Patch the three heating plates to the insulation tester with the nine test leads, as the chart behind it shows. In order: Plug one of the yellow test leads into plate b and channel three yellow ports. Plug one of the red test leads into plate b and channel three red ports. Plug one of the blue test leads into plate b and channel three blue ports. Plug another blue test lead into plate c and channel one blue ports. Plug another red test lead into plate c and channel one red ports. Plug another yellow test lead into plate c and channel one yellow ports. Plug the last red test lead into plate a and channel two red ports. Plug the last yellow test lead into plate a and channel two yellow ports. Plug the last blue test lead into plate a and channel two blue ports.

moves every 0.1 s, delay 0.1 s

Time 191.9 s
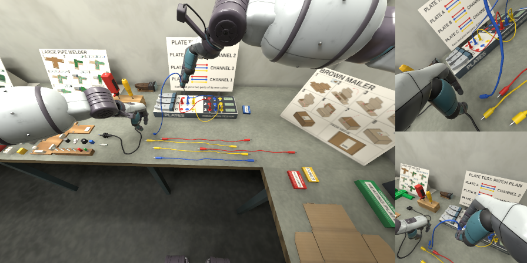C552 R487564365457590490493507599000t522543653i525569655m509556578e622524304 L432627364499600499474498403012t522466653i524421654m508446592e338544270

R494494502
R496496501
L500499500
hold
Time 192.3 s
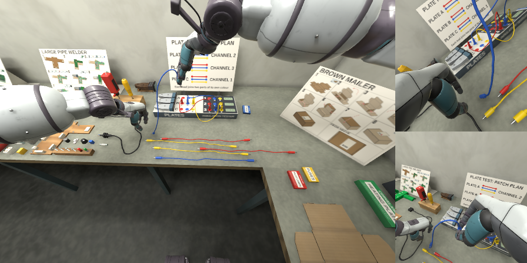C552 R485562365457590490493507599000t522543653i525569655m509556578e620523305 L432627365499600498473498404015t521467653i523418655m509446593e338544270

hold
hold
hold
L502502498502505500500
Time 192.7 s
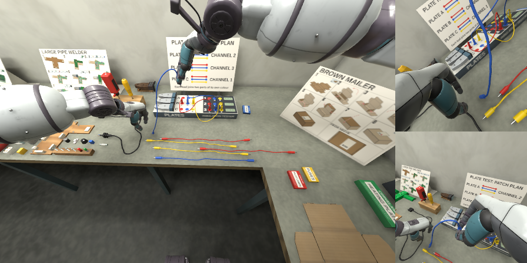C552 R485562365457590490493507599000t522543653i525569655m509556578e620524305 L432626365499600498473498404015t521467653i523418655m509446593e337543270

L505503496504510499500
L508505495505515498500
L509505495505516498500
L509506495506517498500
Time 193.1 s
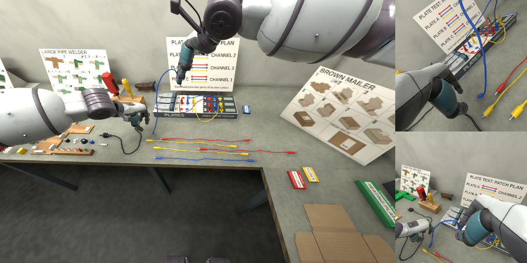C552 R485562365457590490493507599000t522543653i525569655m509556578e620524305 L434628364500600503459503409015t521467653i523418655m509446593e336544267

L509506494506518498500
L509506494506518497500
L509506494506517497500
L509506494506516498500e499498498
